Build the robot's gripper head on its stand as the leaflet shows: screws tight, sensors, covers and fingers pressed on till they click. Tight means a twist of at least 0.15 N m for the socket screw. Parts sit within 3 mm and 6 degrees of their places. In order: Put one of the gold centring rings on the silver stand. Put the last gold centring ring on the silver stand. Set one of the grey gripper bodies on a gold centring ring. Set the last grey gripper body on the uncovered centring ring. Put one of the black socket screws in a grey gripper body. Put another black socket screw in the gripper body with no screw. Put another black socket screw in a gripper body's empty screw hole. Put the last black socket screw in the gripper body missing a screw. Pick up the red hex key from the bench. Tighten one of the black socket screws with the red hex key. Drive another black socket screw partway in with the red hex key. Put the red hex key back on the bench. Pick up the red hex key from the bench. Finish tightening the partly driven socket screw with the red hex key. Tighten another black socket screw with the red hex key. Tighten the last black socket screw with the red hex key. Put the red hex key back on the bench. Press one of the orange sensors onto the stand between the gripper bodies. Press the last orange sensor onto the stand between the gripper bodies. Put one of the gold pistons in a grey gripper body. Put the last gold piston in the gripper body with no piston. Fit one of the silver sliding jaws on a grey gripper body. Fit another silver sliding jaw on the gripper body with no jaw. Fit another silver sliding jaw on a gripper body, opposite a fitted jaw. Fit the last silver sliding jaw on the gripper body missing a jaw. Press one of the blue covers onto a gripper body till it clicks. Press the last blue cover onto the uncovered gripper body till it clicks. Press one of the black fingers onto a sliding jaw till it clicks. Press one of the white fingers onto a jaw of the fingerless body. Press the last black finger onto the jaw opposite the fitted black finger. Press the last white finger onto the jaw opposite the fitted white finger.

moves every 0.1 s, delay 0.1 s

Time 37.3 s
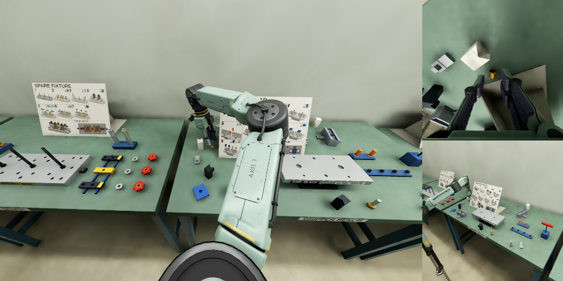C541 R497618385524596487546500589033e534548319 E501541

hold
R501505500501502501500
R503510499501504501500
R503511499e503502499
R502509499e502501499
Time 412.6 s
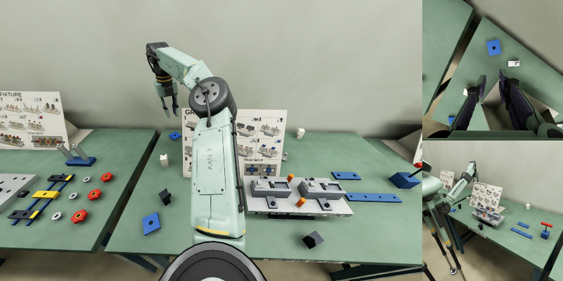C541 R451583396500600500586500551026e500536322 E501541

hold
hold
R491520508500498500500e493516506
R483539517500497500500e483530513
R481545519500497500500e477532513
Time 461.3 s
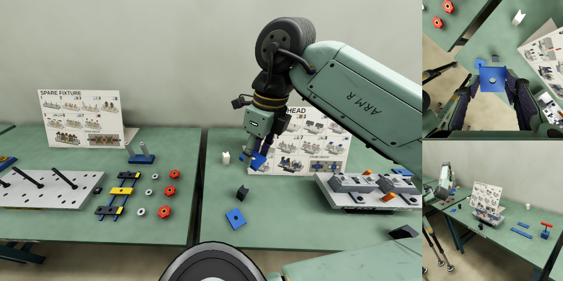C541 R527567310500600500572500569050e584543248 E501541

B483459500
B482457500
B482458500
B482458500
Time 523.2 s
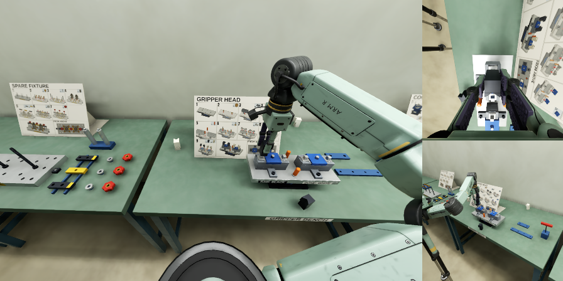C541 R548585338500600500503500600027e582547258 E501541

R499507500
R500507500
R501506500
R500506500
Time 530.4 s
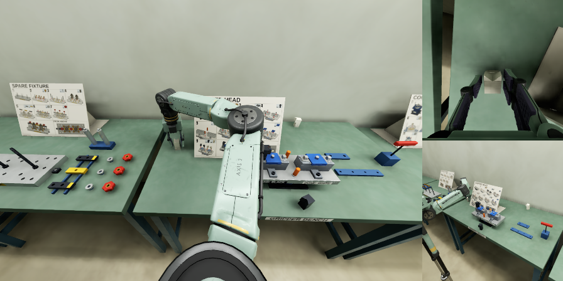C541 R453622384500600500598500520044e523555326 E501541

R500500500500500500460
R500500500500500500464
hold
hold
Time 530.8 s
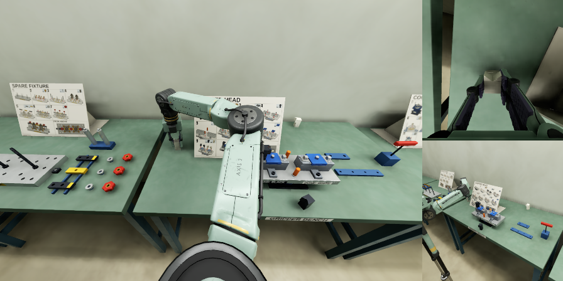C541 R453622384500600500598500520028e523555326 E501541

hold
hold
R500498500
R500487500
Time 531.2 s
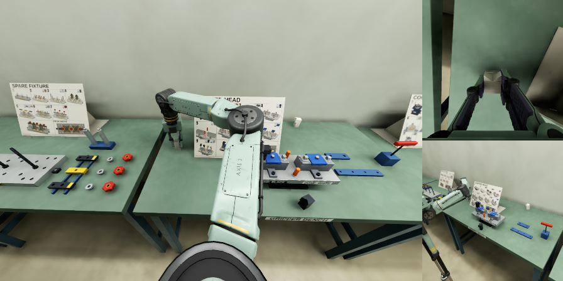C541 R453622384500600500598500520027e523555326 E501541

R500477500
R501482500
R500494500
hold
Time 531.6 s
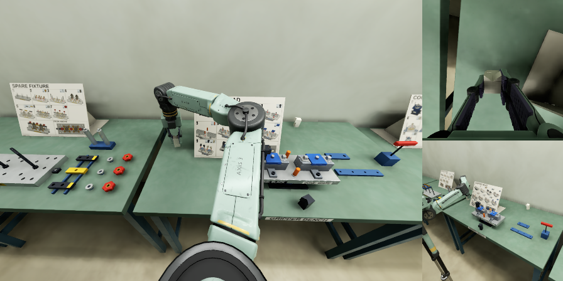C541 R453615384500600500598500520027e522553325 E501541

hold
R502494499500501500500
R505486498500502500500
R510475497500504500500
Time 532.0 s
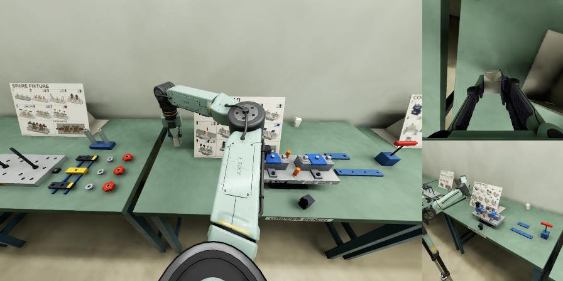C541 R454614383500600500598500519027e522552325 E501541

R514465496500506500500
R518456495500507500500
R519453493499507500500
R520453493499507500500e512489490
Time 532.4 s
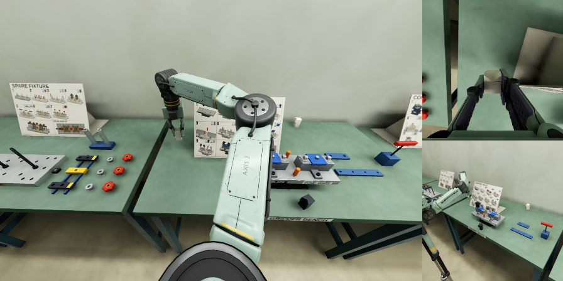C541 R459600382500600501599500511027e526545321 E501541

R523455492499508500500e513492491
R529466490499511500500
R535475489500514500500
R541486487500516500500
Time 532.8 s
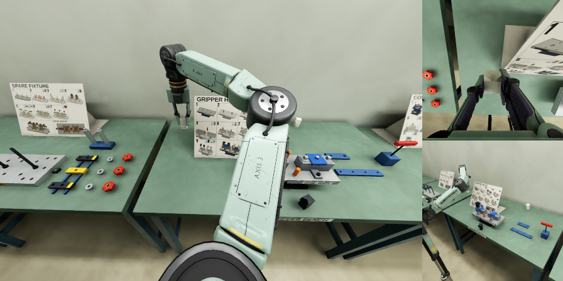C541 R472580377500600500600500496027e536537313 E501541

R546493485499517500500e535500479
R549497484499518500500e537508480
R550498483499519499500e535505476
R548497483499518499500
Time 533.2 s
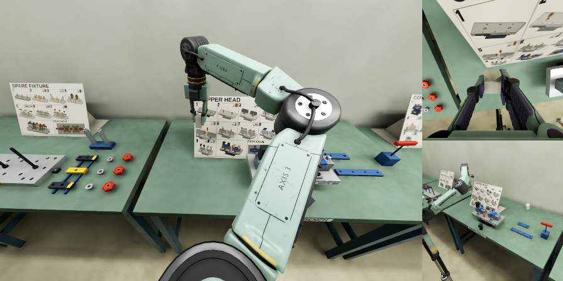C541 R489577372499600501596501473027e548538306 E501541

R548497483499518500500
R549498484499519500500
R549498484500519500500
R549497484500519500500
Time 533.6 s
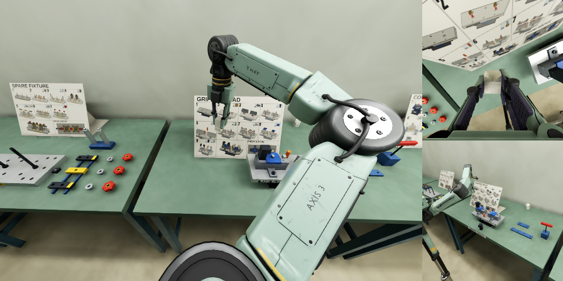C541 R510576364500600500585500448027e560537293 E501541

R549497484499518500500
R550497484499518499500
R549497484500518499500
R548497483500519500500
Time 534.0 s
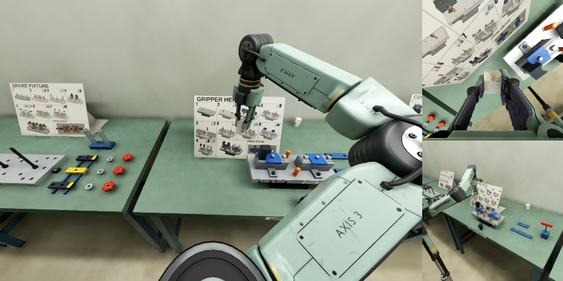C541 R531575357500600500568500426027e569536278 E501541

R549498483500519500500
R548500484499518500500e512505475
R550503484499519499500e513511478
R549508484500518499500e512511478
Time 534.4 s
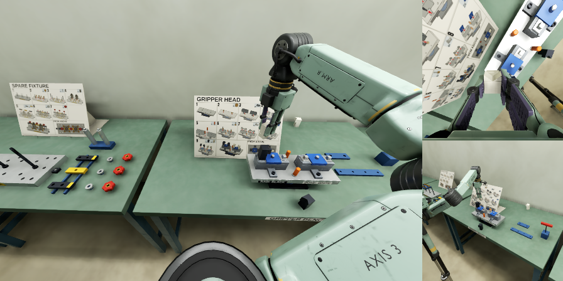C541 R552574350499600500544501410027e575536266 E501541

R549512484500518499500
R549514483500519500500
R548515484500519500500
R542515486500516500500
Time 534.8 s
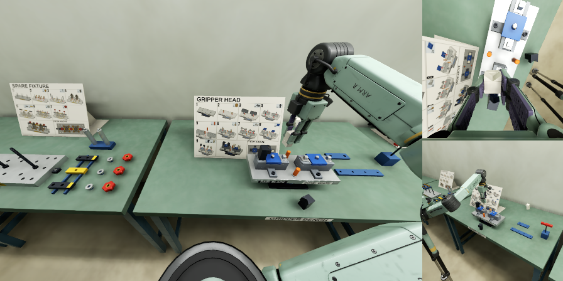C541 R573579343500600500518500402027e580541255 E501541

R536512488500513499500
R524508492500509499500
R514505495500506500500
R506503497
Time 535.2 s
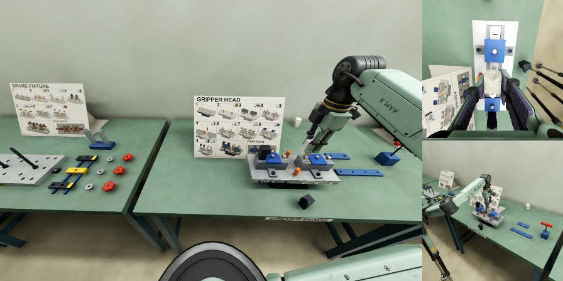C541 R588584338500600500498500400027e582543250 E501541

R502501499
hold
hold
R500502500500499499500
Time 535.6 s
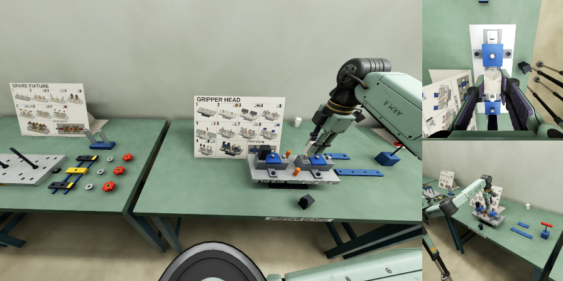C541 R590585337500600500496500400027e582544249 E501541

R500505500
R500507500499499500500
R500508500
R500507500
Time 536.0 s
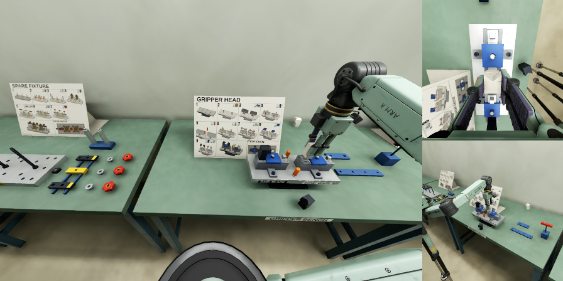C541 R590587337500600499497499400027e582544249 E501541

R500507500
R500506500
R500506500
R500504500
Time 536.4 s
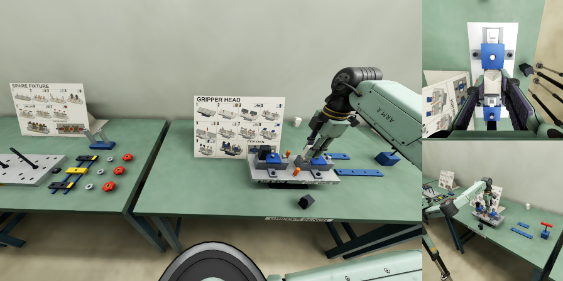C541 R590590337500600499497499400027e583546249 E501541

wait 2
R500504500
R500506500
R500508500
R500509500
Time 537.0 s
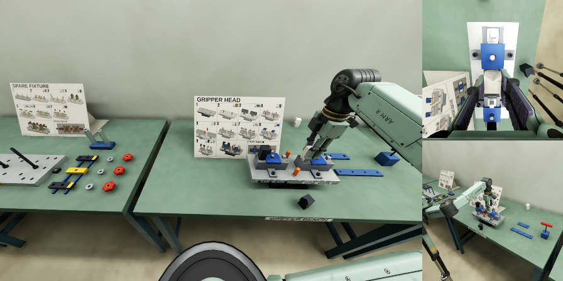C541 R590591337500600500497500400027e583546249 E501541

R500510500
R501508500
R501506500
R501503500
R500500500500500500500
R500497500
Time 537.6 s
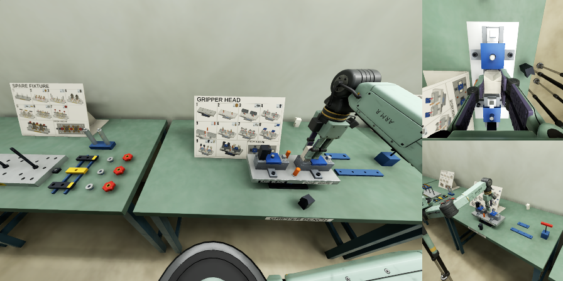C541 R590591337500600500497500400027e583546249 E501541

R500496500
hold
R500497500
hold
R500497500500500500512
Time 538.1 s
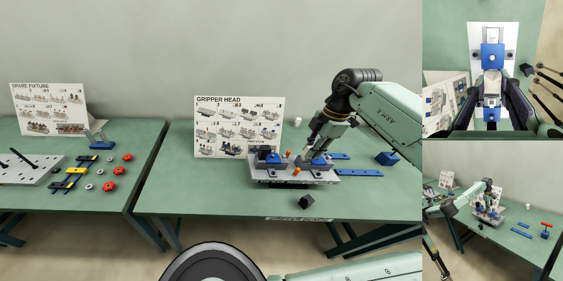C541 R590590337500600500497500400027e583546248 E501541

hold
hold
hold
hold
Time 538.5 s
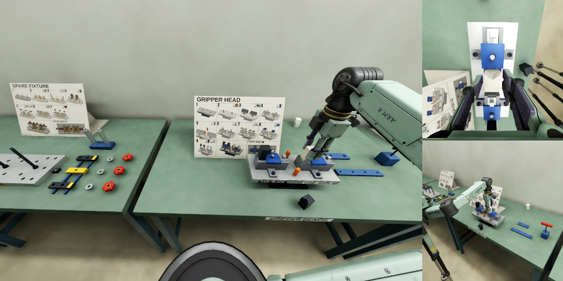C541 R590590337500600500497500400039e583546249 E501541

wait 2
R500494500
R500486500
R500475499500499500500
R499469495500498500505e496490500
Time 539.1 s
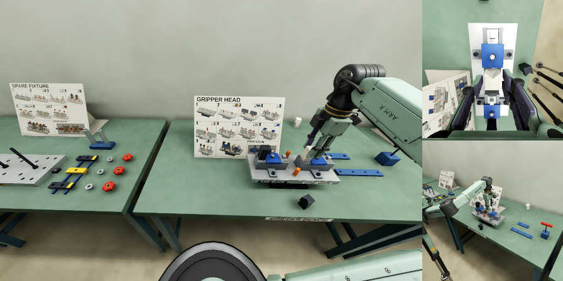C541 R590587337500600500497500400039e582544249 E501541

R498473486500495500500e499497492
R497483477500492500500e501500482
R496502468500489500500e504508470
R495519464500487500500
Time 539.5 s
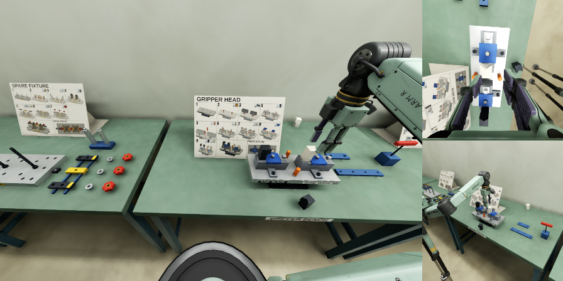C541 R589576331500600500504500400044e581542245 E501541

R496532466500488500500
R496541469499489500500
R496546473499490501500e503522468
R496547476500491501500e501521470
